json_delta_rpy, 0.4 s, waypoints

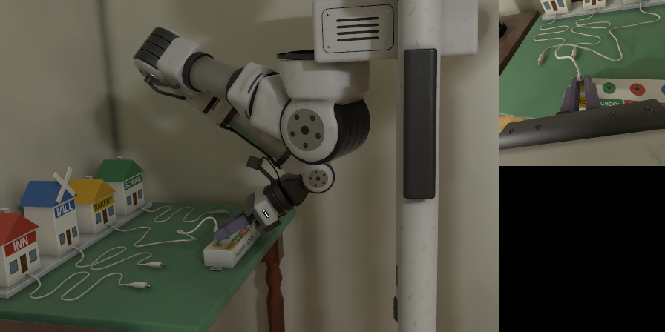R 479 -224 861, 85 15 -50, 18 -98 1, 10. Base. Camera 140 904 1251, 23 -95 -21, -97 -22 -6

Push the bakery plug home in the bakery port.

{"arm": {"position": {"x": 0.0, "y": 0.0, "z": -4.4}, "rotation": {"roll": 0.0, "pitch": 0.1, "yaw": 0.0}, "grip": 0.00}, "base": {"forward": -0.1, "left": 0.3, "turn_left": 0.0}}
